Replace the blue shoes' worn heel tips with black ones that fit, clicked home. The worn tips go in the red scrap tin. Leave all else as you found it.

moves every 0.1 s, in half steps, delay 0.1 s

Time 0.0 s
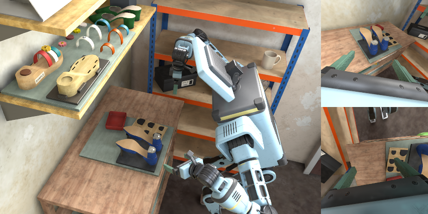C542 R537762588500600501487501401110e569719656 L532769461447548570581507558110e623785401

hold
B500502500
B501508500
B503515500
B504522500
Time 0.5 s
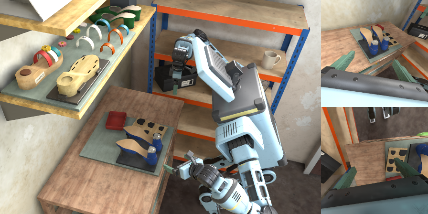C542 R537762587500600500487500401110e569719655 L532769460447548570581507558110e623785400

B505527500
B505530500
B505532500
B505532501
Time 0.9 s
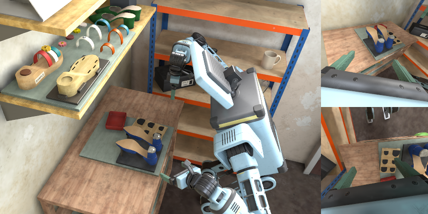C542 R533762574500600501487501401110e565719644 L528769447447548570581507558110e619785389

B505529501
B505525500
B504520500
B502513500
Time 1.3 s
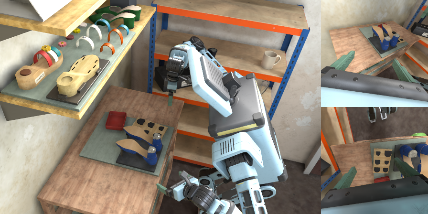C542 R529762562500600501487501401110e561719631 L524770435447548570581507558110e616785376

B501505500
hold
hold
hold
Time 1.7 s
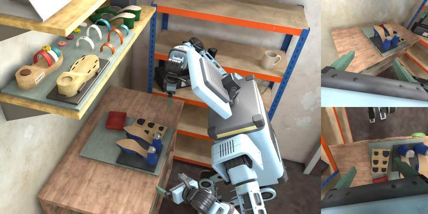C542 R528762560500600501487501401110e560719628 L523769433447548570581507558110e614785373

hold
hold
hold
R497502496500508502460 L492502511498502498500
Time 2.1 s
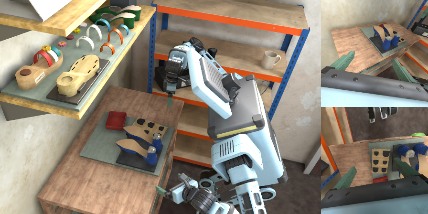C542 R528762560500600501487501401110e560719628 L523769433446548570581507558110e615785373

R497504492500516502460 L487504518495502497500
R497502494500512500460 L490502514495502497500e475498494
R500500500500504500460 Le475524506
Le477538512
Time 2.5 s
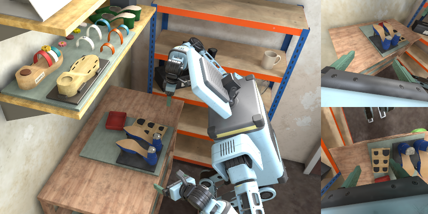C542 R528762559499600501479501402075e560718627 L521770435448551569582507556110e611783372

R500500500 L500500500e476540514
Le474540516
Le472538518
Le472538518
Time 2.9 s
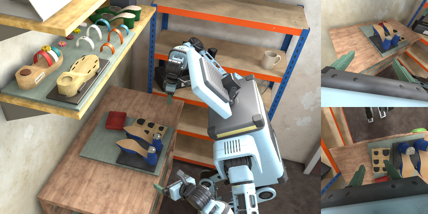C542 R528762559499600501479501402056e560718627 L521770435448550569582507557110e605791375

L500500502e469538521
Le467538523
Le465536524
Le463536526
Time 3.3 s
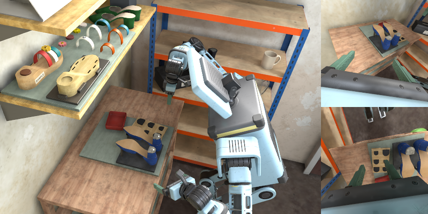C542 R528762559499600501479501402056e560718627 L521770435448550569582507557110e598800380

L500500502502502500500e460536528
Le460534530
L500502500500500500460e458530533
R497502492500514502500 L487504518495502495460e455504513
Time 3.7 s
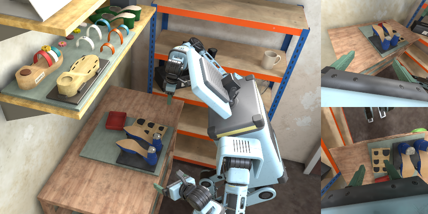C542 R528762559499600501479501402056e560719627 L521770435448550570582507556108e590808386

R493508483499538506500 L465508550488508490460e448464480
R492512477499552508500 L453510564484512488460e444436464
R492514477499552506500 L453508564484510488460
R490512477499550506500 L455508561486510488460
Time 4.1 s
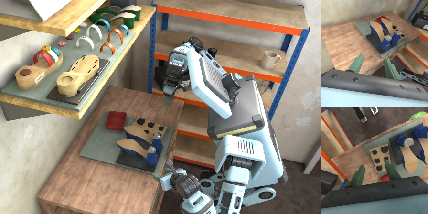C542 R526764555495600502452499412056e559716625 L514772446457560568586505550050e579802384

R491512479499550508500 L458510559488510488460
R491510479497550509500e486504486 L458508557488510488472e424450505
R493510479495548507500 L458508557488510488500e408478536
R490512477495554509500 L453510566488512486500e396494562
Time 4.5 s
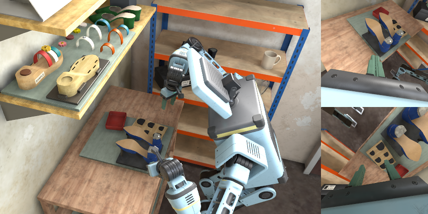C542 R524767550490599503423494437056e556715621 L505774459468570564590501543000e564788381

R490514471494564511500 L445510577485516484500e387490582
R489516467492570511500e478504473 L440510584483518482500e389482594
R487516468490574512500e476510473 L439510590483518482500e400462590
R487516468488576512500 L439512590485518480500e414450588
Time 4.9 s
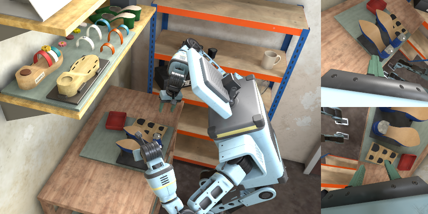C542 R522770544484599505403485481056e553714615 L493776476486581558594494532000e540785398

R489514467488574514500 L439510588485518480500e425446592
R489516465486574514500 L442512586487518482500e435436591
R487516468484574515500 L447514579489516483500e450440584
R487516468482574515500e479510469 L457516563492512485500e465460578
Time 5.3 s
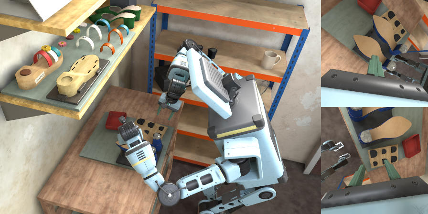C542 R519773536476597507411476538056e550711608 L480779495506587548596482520000e523772419

R489516465482574515500e475518467 L475520546497508490500e481482560
R487516466480574515500e482504462 L486522528499504496500
R489516465478572515500e490492461 L494516513
R489516467478572515500 L499510504500500500500
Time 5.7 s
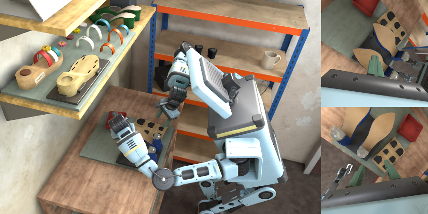C542 R516777529469595508449476583056e546712600 L474783504514588544596476516000e518767432

R487514468476572516500
R487516468476568516500
R487518470476564516500
R490518475480554513500
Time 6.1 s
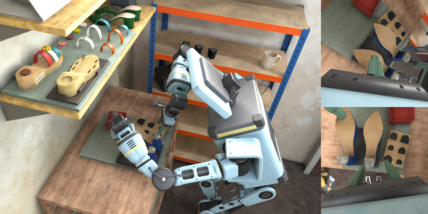C542 R513780522462592511501489599056e543711591 L474784505514588544596476516000e517767433

R491518483485538508500
R493518491491522505500
R495512497 L500500502
R498506500
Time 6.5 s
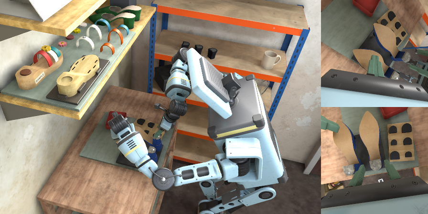C542 R511784519459591512526499597056e541713585 L474784505514588544596476516000e518767432

R498502500500500500500
hold
R500500500
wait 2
R498508502 L500508502
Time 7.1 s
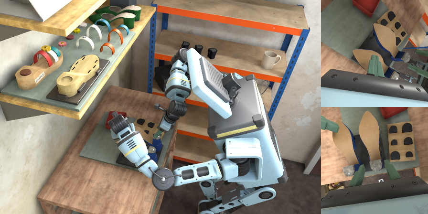C542 R511785518459590512526500596056e541713585 L474784505514588544596476516000e518767433

R494516503e500502498 L499516506
R492524503 L497526509
R492528503 L499530506
R494522503 L499530504
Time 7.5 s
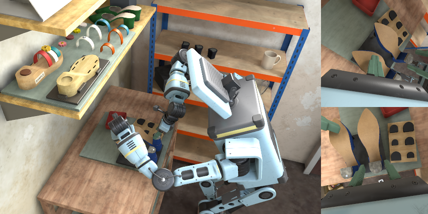C542 R510789519459590512526500596056e541714585 L474788506515588544596476516000e518769433

R498514500500500500469 L498526500
R500506500 L500526500
L500530500
L500532500
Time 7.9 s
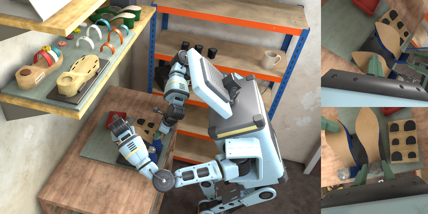C542 R510791519459590512526500596039e540716584 L474790506513588546596477515000e518771433

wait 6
R494502501
hold
hold
R494498501 L500534500
R494492501 L500538500
R494482501 L500540500
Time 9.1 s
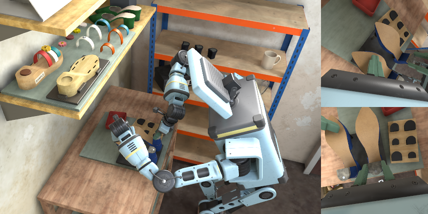C542 R509791519459591512526500597038e540716585 L474790506513588546596478515000e518771432

R494470501 L500542500
R494460501 L500544500
R496466501
R496478499
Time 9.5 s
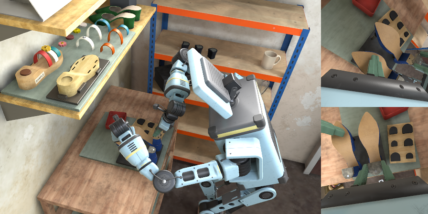C542 R509785520459590512526500596038e541714586 L474790506513588546596478515000e518771432

R496486499
R496494501
hold
R494502501
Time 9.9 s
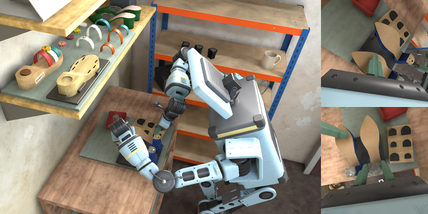C542 R509782519459590512526500596038e542712586 L474790506513588546596478515000e518771432

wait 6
R488500504
R479498511
R461498526500498502500
R441500539e503506534
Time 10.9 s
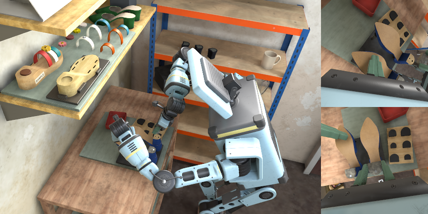C542 R508781521459590512526500596038e542712587 L474790506513588546596478515000e518771432

R419504555498496502500e503514544
R405508567498494502500e501522548
R402514572501494504500
R403518569501494504500
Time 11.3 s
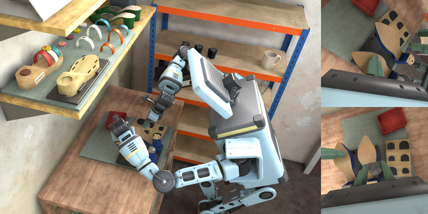C542 R492782532457590510523500597038e542716596 L474790506513588546596478515000e518771432

R407524567501494504500
R410530562501494504500
R412540560
R412548562500496502500
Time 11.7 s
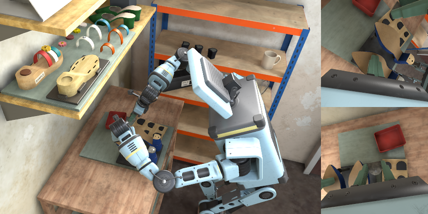C542 R473787547454589508519500598038e541724604 L474790506513588546596478515000e518771432

R412554562501494504500e489544506
R414556560501494504500e488546500
R419558555501496504500e482552491
R428560545501496504500e484550486
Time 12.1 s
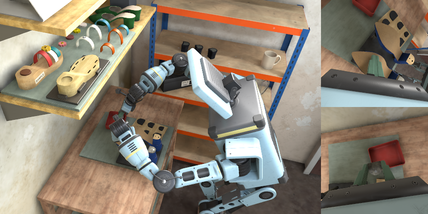C542 R455798562453588507515500599038e538734605 L474790506513588546596478515000e518771432

R446566532
R461562522
R477556508
R488546500
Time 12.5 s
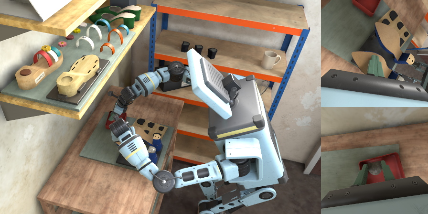C542 R443811570451587507513500599038e535745601 L474790506513588546596478515000e518771432

R494530499500498500500
R496516499
hold
hold
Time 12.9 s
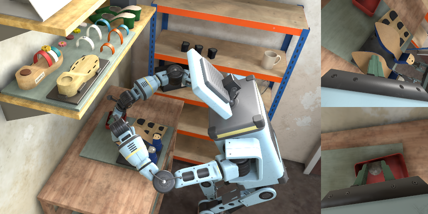C542 R442817571451587506512500599038e535750600 L474790506513588546596478515000e518771432

hold
hold
R496504499500500500513
hold
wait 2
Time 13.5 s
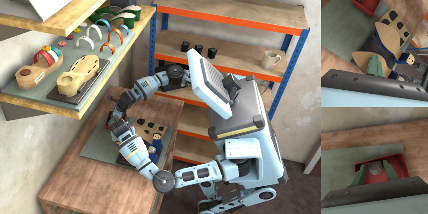C542 R442817570451587506512500599049e534750600 L474790506513588546596478515000e518771432

R498502500
R498496500
R502488502498502498500
R514476500493510495500
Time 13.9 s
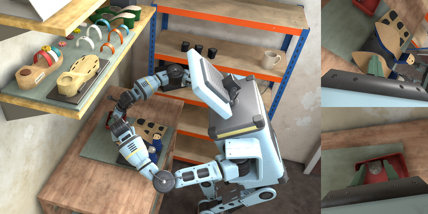C542 R442817570451587506512500599051e535749600 L474790506513588546596478515000e518771432

R526468500489522494500
R542468498482536491500
R560476497476550486500
R570486497471562482500e517472534
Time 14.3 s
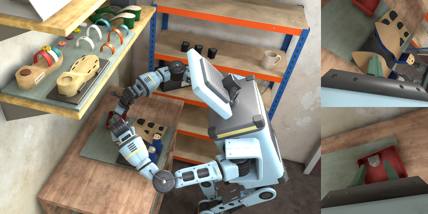C542 R449810570455589506528508596051e537744605 L474790506513588546596478515000e518771432

R576496496469568482500e521474531
R578504496471572480500
R581508498475574480500
R578506496479574479500
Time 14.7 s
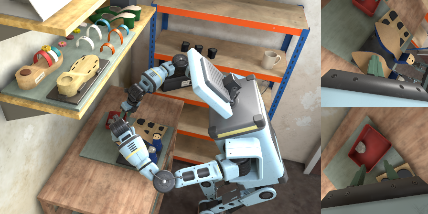C542 R464807569467594505567520572051e541738612 L474790506513588546596478515000e518771432

R580506496481574479500
R580506496483576478500
R578508496487576478500e517488522
R572510497489570479500e515488518
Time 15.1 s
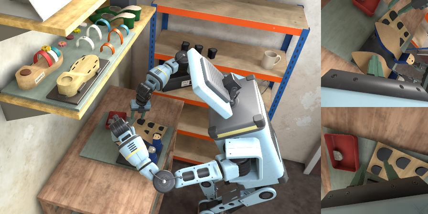C542 R485808568485599503598515513051e545736619 L474790506513588546596478515000e518771432

R564510498493562481500
R550512496496546486500
R534516497497530490500
R516514500499516494500
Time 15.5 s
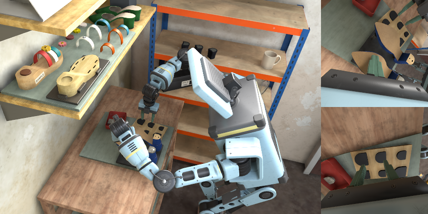C542 R500809567497600501595503468051e548735622 L474790506513588546596478515000e518771432

R504512501
R498508500500500498500
hold
hold
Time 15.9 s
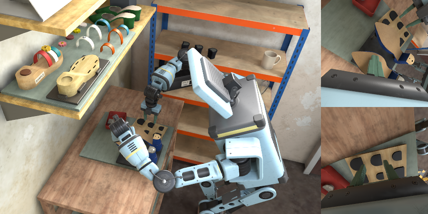C542 R503811567500600500592500461051e549735623 L474790506513588546596478515000e518771432

hold
hold
R496512499
R498522498
R500532500
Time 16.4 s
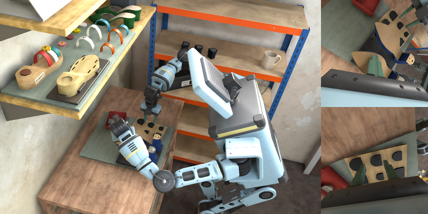C542 R503813566500600500592500461051e549736623 L474790506513588546596478515000e518771432

R500536500
R500530500
R498518498500500500472
R496510499
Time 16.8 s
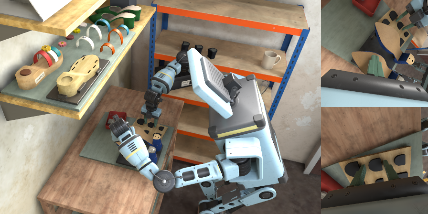C542 R504819566500600500592500461050e548739623 L474790506513588546596478515000e518771432

hold
hold
R496502501
R496498501
R496492501
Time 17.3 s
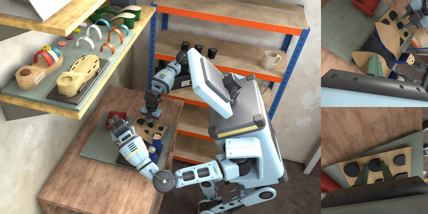C542 R504819566500600500592500461035e548739623 L474790506513588546596478515000e518771432

R496480499500494500500
R497470494500486500500
R498464488500472500500
R501464480500456498500
